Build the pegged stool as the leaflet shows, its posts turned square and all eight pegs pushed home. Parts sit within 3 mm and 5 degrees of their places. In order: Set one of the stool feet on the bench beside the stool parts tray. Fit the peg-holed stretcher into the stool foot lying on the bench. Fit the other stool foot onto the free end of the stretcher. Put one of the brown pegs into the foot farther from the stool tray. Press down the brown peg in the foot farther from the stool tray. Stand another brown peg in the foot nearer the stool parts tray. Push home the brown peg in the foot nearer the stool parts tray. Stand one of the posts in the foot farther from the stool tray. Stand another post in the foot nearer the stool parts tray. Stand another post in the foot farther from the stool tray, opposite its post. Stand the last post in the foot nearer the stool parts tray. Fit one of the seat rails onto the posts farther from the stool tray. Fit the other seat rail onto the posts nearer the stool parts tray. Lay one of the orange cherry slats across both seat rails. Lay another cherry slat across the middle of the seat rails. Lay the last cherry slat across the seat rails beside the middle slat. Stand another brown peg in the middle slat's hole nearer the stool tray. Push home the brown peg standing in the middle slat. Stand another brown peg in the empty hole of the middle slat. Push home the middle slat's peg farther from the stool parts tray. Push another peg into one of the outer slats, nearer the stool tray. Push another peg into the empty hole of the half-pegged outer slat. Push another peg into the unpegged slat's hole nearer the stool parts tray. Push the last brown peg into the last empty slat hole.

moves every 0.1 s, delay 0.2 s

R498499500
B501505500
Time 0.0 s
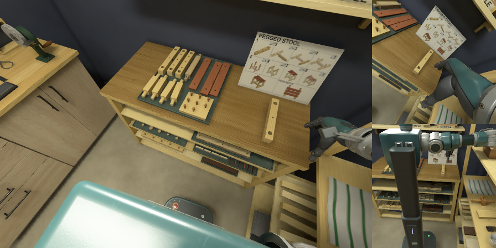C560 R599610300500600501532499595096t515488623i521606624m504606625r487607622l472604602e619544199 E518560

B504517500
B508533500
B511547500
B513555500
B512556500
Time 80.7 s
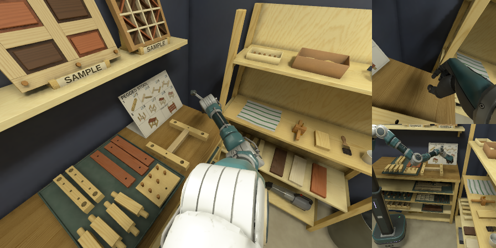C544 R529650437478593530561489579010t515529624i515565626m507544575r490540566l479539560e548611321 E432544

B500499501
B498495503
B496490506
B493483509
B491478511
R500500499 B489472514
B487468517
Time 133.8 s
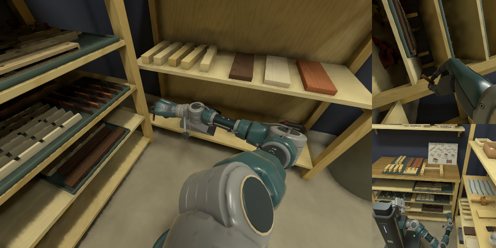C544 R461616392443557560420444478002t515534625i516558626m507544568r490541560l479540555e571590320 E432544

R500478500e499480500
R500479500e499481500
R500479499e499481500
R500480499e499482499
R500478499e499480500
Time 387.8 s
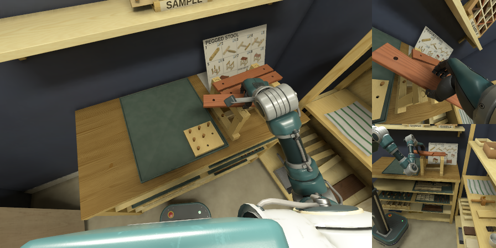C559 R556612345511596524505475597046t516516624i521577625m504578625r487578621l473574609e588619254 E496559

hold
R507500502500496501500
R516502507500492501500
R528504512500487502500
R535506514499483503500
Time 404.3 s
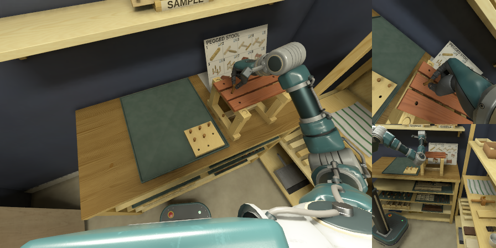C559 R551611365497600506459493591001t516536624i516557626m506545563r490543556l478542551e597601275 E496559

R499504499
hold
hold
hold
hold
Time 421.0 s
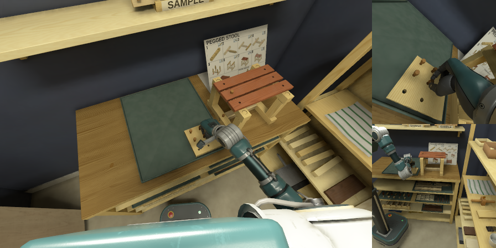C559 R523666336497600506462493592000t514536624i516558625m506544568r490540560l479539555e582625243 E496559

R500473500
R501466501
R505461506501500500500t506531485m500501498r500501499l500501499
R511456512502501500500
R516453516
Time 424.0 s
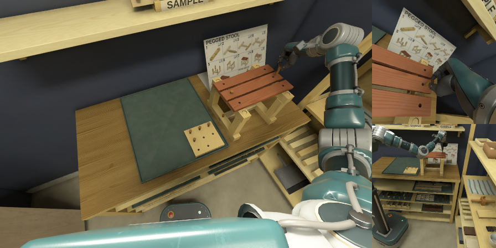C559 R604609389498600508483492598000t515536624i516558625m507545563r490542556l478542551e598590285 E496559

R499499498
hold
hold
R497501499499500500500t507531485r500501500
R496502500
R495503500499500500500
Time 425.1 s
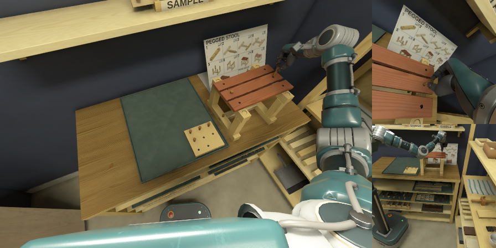C559 R603611390498600507484493599000t519536624i516558625m507545563r490543556l478542551e597590286 E496559

hold
hold
R499500499499500499500
R499501499499500498500t501531486
R499501499499500498500
R499502499
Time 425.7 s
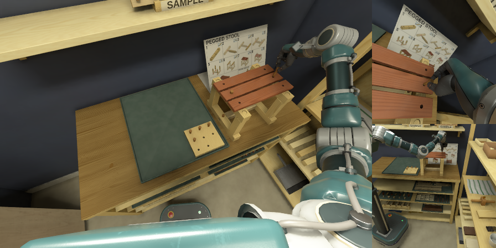C559 R603611390499600506484494599000t519536624i516558625m507545563r490543556l478542551e597590286 E496559

R499504499
R499505499
R499505498
Rt500531485
hold
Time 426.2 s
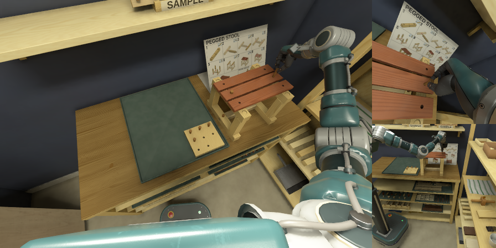C559 R603613391500600506484495599000t518536624i516558625m507545563r490543556l478542551e596590287 E496559

hold
R499505499
R499508498
hold
hold
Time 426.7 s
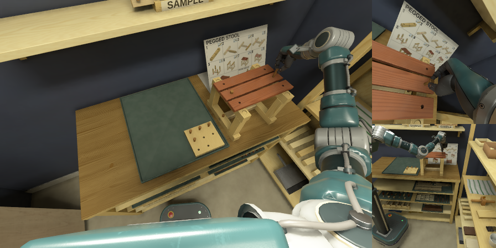C559 R603613391500600506484494599000t516536624i516558625m507545563r490543556l478542551e597590287 E496559

R499505499
hold
hold
R499507498
R499509498
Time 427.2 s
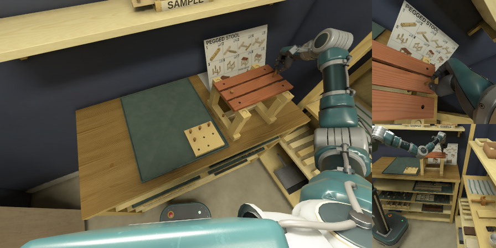C559 R604614391500600506484494599000t515536624i516558625m507545563r490543556l478542551e596591287 E496559

R499509498
hold
R499508498
hold
Rt506530486i507468482
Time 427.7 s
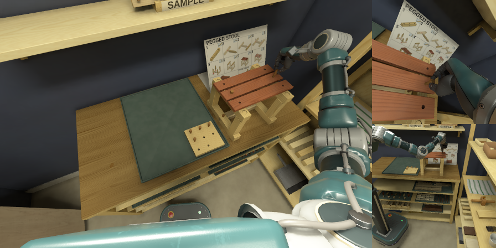C559 R604615391500600506484494599000t514536624i516558625m507545563r490543556l478542551e597591287 E496559

R498506498
R498503498
R499500498
R500498498
R500497498
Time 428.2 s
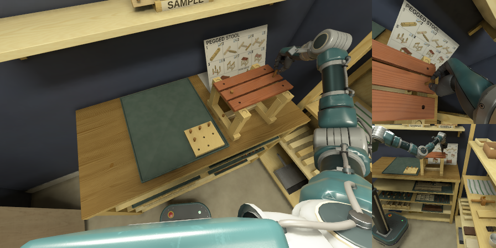C559 R603615391500600506484494599000t514536624i516558625m507545563r490543556l478542551e596591287 E496559

hold
hold
hold
hold
hold
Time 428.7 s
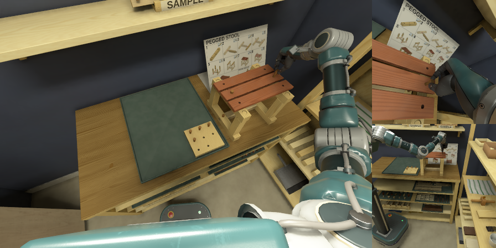C559 R604614390500600505484495599001t514536624i516558625m507545563r490543556l478542551e596591286 E496559

hold
R498499499
hold
R497499499
R498499499
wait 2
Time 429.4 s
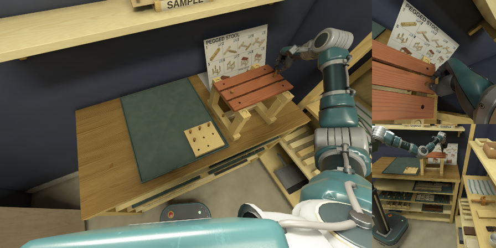C559 R603614391500600505484495599001t514536624i516558625m507545563r490543556l478542551e596591286 E496559

hold
R499502499
R499504499
R499507498
R499509498t506531485i506469483
R499512499
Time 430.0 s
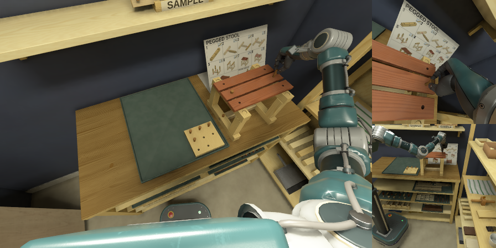C559 R603614391500600506484494599000t514536624i516557625m507545563r490543556l478542551e596591287 E496559

R499514499
hold
hold
hold
hold
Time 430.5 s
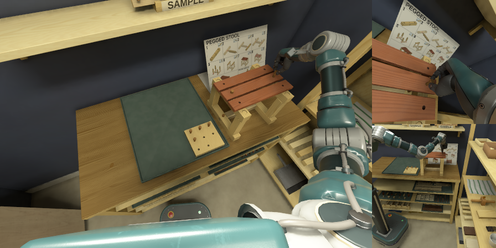C559 R604616392500600506484494599000t514536624i517558625m507545563r490543556l478542551e596591287 E496559

R498503498
R498499498t505524490i504475488
R499498498t502508498i501491497
Rt500499500i500501500
hold
Rt500499500i500502500
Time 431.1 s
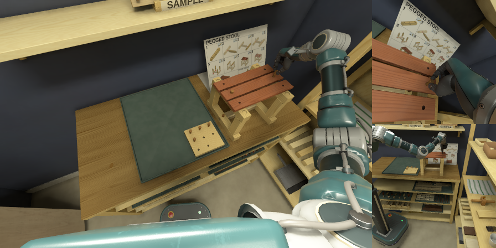C559 R603616391500600505484495599002t515535624i516558625m507545563r490543556l478542551e596591287 E496559

Rt500498500i500502500
Rt500496500i499504500m500500502r500499501l500499501
Rt501496500i499504500m500501504r500498504l500500503
Ri499502500m500500505r500499504l500499504
Rm500499507r500499507l501497504
R498498498m500499504l501498505
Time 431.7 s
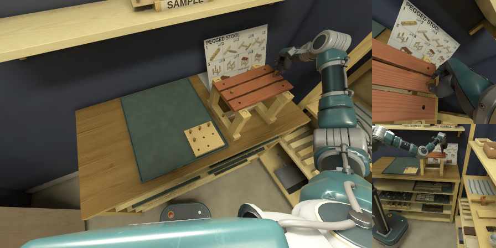C559 R603616391500600505484495599009t514530624i516563626m507545565r490542557l478541552e596591286 E496559

R498495498r500499505l500500503
R499492499m500500502r500500502l500500503
R499490499r500500502
R499490499r500500501
R498489498m499500502l501500501
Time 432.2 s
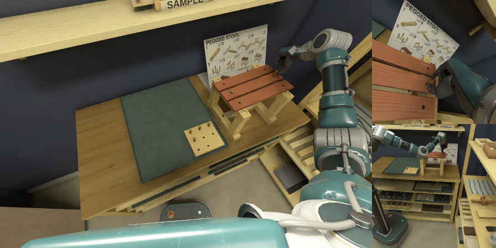C559 R603614391500600505484495599010t515529624i515564626m507544571r490540565l478540558e596591286 E496559

R498490498
R498493498
R499497499m500500501
hold
hold
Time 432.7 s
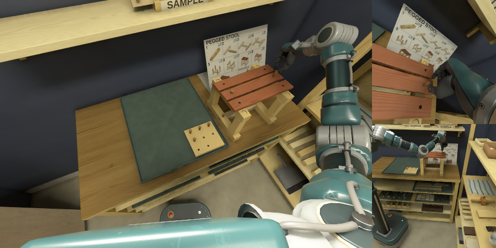C559 R603610391501600505484495599010t515529624i516564626m506544574r490540566l479539560e597589287 E496559

hold
Rt504502500i499503500m500500501
Rt527512498i499525500m499502517r500499505l500500501
Rt546531486i503554491m498527544r498509534l499500516
Rt546548469i508564480m497579544r494551554l492521540
Rt522557457i510553473m499599515r492596531l483564537
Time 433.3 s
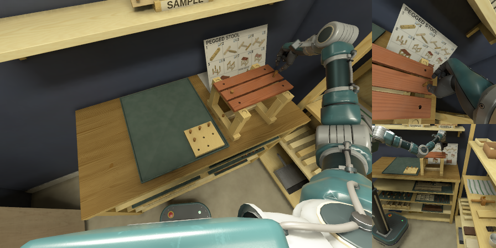C559 R603610391500600505484495599010t523532624i515570626m506543578r490540567l479539560e596589287 E496559

Rt495548461i508525483m500583483r493590502l481578512
Rt491527477i505509492r499557478l486562486
Rt495509493i501498502m501511490l497522488
Rt499493506i494478517m500479514r501499500l500505495
Rt493478513i491444527m499427519r502451520l502482511
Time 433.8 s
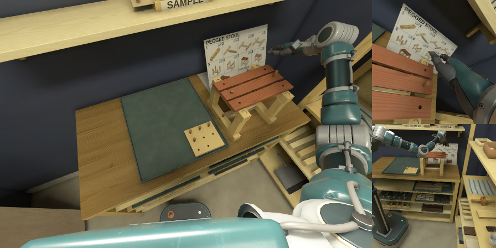C559 R603610391500600505484495599030t561600576i525639602m504651606r482637606l460614594e596589287 E496559

Rt481466512i492422520m501400486r506409500l511441508
Rt467458501i498433506m502419455r507410462l517424481
Rt465458496i501463498m503463453r505448446l514442461
Rt468458496i500487498
Rt472459493i499494498m500499493
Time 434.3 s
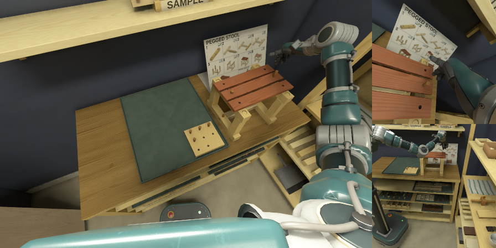C559 R603610391500600505484495599000t556589586i516566628m505551599r488554603l468560599e596589287 E496559

Rt474459491i499494498r500500497l501500494
R499499498502500501500i499494499m500500499l500501496
R499499498504500502500i498497499
R500499497507500504500t490467494i498497499
R501499496509499505500i498499500
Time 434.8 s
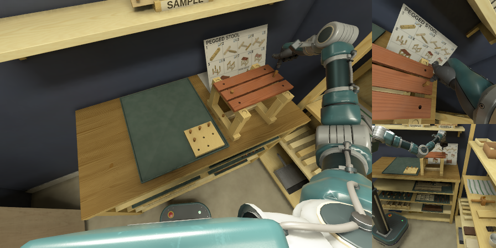C559 R603610391500600506484494599000t536580587i516552626m506544575r490540566l478538561e597589287 E496559

R501499496510499506500t498496499i498499499
R501499497510499506500t499497498i498497499
R500500497510500506500i498498499
R500500497510500505500t500498499
R500502497508500504500t498499500i498500500
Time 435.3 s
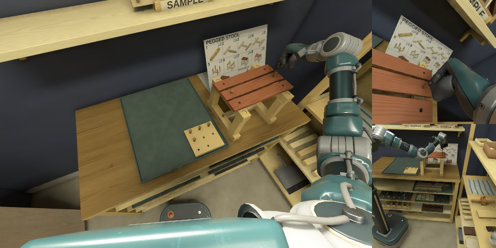C559 R604610391491598520484478596000t526545580i517549625m506544574r490540566l478539560e598594281 E496559

R499506498i499500500
R498510498t498500500
R498510499500500501500t498500500
R499509499t498500500
R499508498i500499500
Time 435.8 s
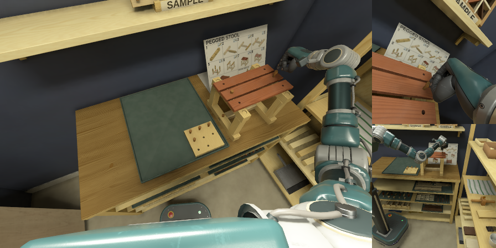C559 R604612391486594530486468594000t524544580i517549625m506544574r490540566l478539560e598599277 E496559

R499508498t499500500
Rt499500500i500498499
hold
hold
Ri500501500
